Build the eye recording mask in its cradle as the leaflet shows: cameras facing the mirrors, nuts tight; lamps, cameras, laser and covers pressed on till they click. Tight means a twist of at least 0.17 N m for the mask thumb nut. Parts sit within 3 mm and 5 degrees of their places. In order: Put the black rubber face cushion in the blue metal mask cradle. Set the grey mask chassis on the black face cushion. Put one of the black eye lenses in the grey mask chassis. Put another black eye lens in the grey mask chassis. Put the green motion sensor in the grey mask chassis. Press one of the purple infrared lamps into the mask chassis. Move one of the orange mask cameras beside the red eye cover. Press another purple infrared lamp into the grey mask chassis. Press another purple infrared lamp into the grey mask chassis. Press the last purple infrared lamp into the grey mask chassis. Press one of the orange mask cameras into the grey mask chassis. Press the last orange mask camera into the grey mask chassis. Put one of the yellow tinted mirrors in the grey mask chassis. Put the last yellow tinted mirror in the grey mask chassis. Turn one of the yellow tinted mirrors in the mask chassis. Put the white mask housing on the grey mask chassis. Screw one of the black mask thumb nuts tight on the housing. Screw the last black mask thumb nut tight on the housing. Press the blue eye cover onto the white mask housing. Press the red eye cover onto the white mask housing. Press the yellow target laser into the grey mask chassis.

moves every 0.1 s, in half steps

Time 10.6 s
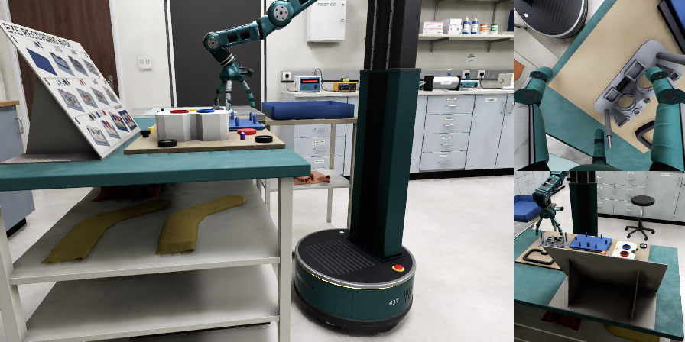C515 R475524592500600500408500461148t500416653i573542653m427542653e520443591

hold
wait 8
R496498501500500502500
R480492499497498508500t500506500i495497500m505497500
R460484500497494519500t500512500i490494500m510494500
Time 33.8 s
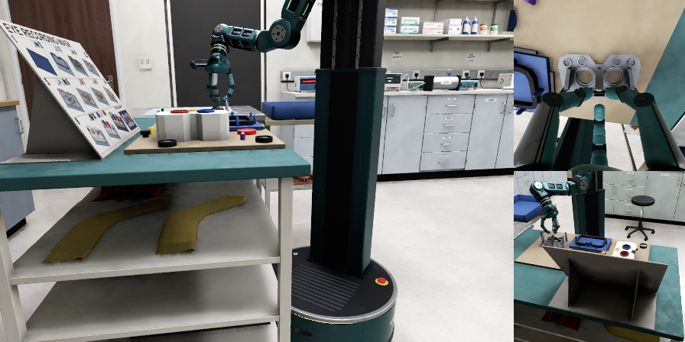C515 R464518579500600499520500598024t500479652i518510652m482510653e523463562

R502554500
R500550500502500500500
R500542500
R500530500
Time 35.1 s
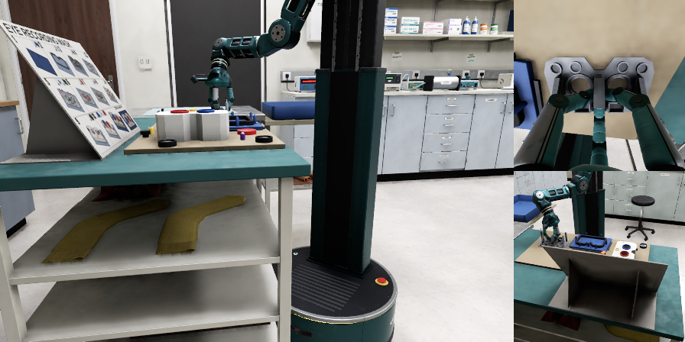C515 R464529579500600500520500598011t500487652i513507653m488507653e523463562

Rt500503500i495497500m505497500
Rt500499500i498499500m505497500
Ri500500499m505497500
Rt500505498i494496497m505497497
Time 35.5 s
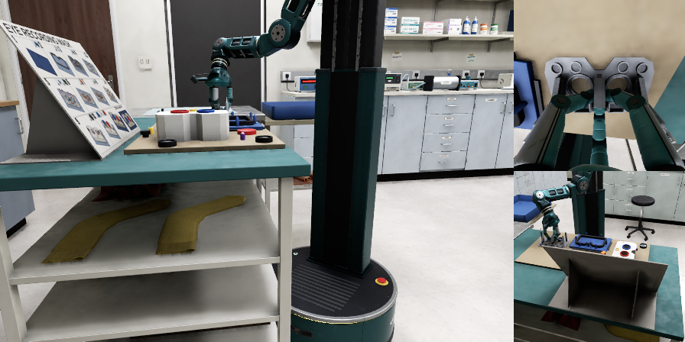C515 R464529579500600500520500598006t500487653i511506653m492504653e523463562

Rt500513494i484491491m513492491
Rt500518491i479488487m518490486
hold
Rt500515492m516491488
hold
Rm515491489
hold
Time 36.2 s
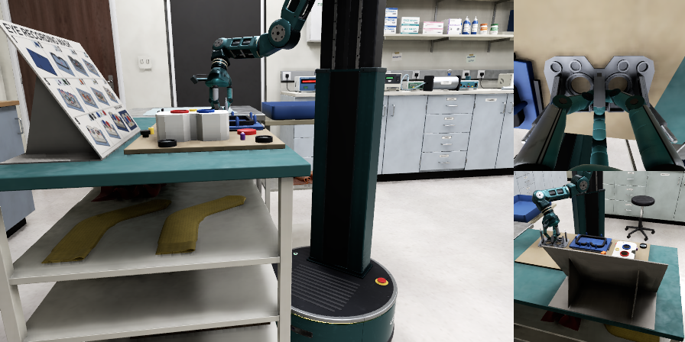C515 R464529579500600500520500598001t500490652i509505652m495503651e523463562

R500488500
R500466500500502500500
R501446496
R505430489500504500500
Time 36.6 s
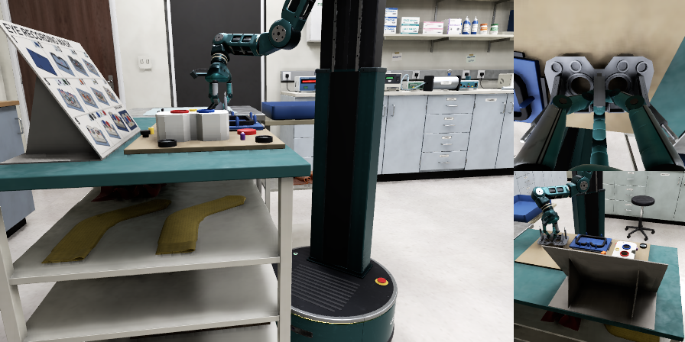C515 R464523579500600500521500598001t500490652i509505652m495503651e524464562

R513436466500508500500t500517490i478487484m517490487
R526456432500508500500t500519488i475486481m519489485
R540478401500508500500t500521487i473485479m522488483
R544490386500508500500m521488483
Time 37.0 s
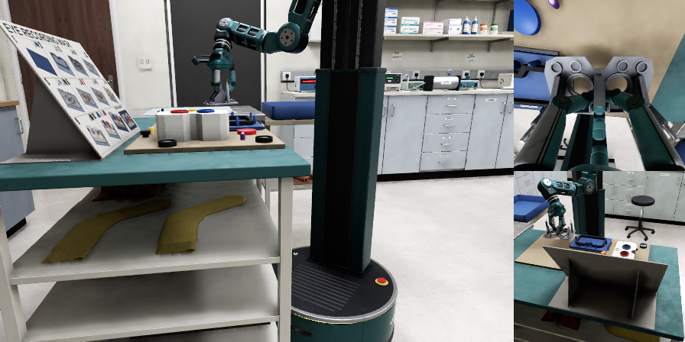C515 R469513567500600501526499596000t500490652i509505652m495503651e531468554

R546498382498510500500
R546500382498510500500m521488484
R546502386498510500500
R544506388498508500500
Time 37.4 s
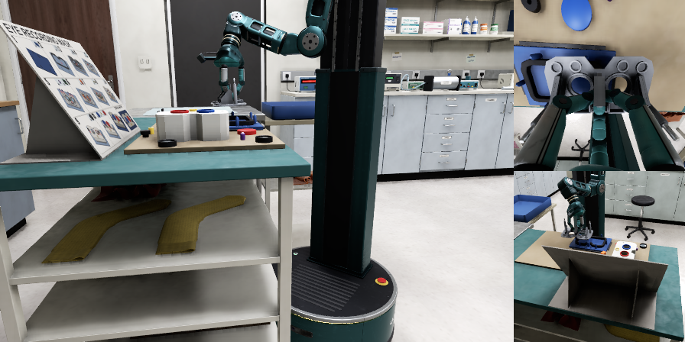C515 R478513542500600501533499594000t500490652i509505652m496503651e546472544

R537514406498506500500
R526520432498506500500
R515518462
R506510485i473485479m520489485
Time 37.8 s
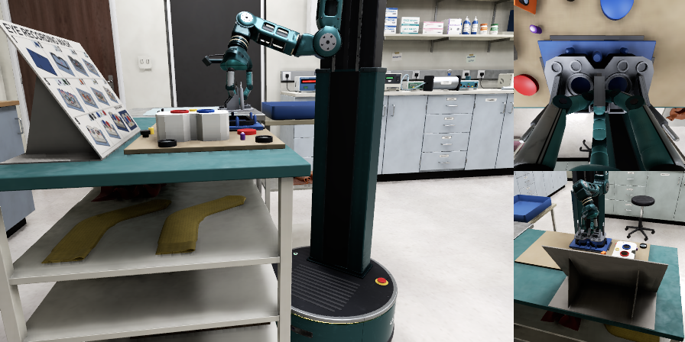C515 R484516527500600500537500593000t500490652i509505652m496503651e555473542

hold
hold
R500500500
R500508500500500502500
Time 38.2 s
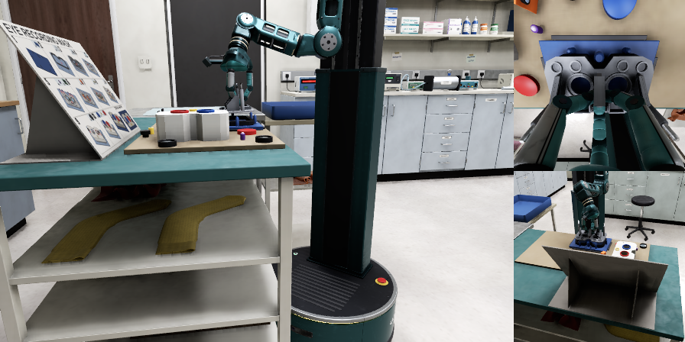C515 R484517526500600500537500593000t500490652i509505652m496503651e555473542

R502522500499500508500
R502530500499502510500
R502528502
R500518500500500502500
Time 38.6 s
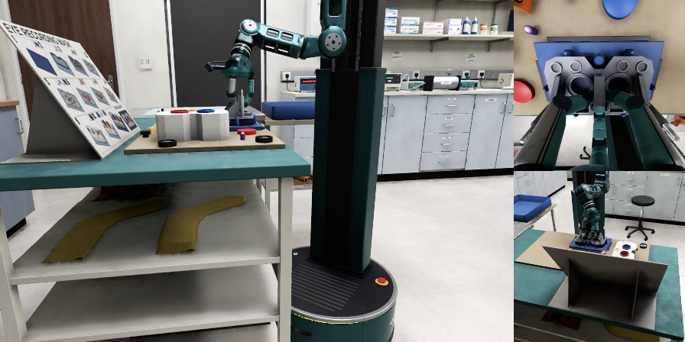C515 R484522526495600500538502593000t500490652i509505652m496503651e559473542

R500508500t500521487m520490486
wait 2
Rt500511494i485492491m510495494
Rt500499500i499500500m501500500
Ri501500500m499500500
Rt500499500i501501500m499501500
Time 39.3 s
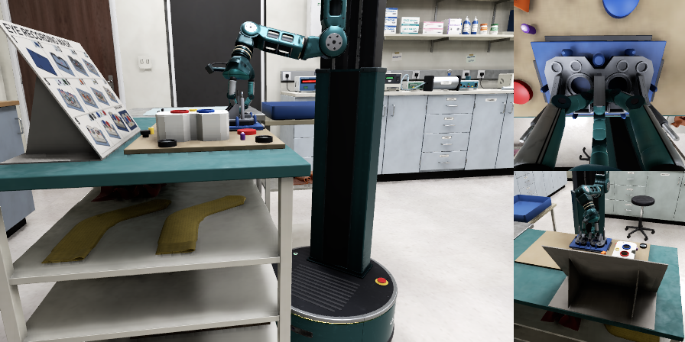C515 R484523526495600500537502593004t500488652i510506653m494503652e559473542

Rt500499499i501501499m498501499
Rt500498499i502501499m498501499
Rt500497499i502501499m497502499
Rt500497500i502501500m498501500
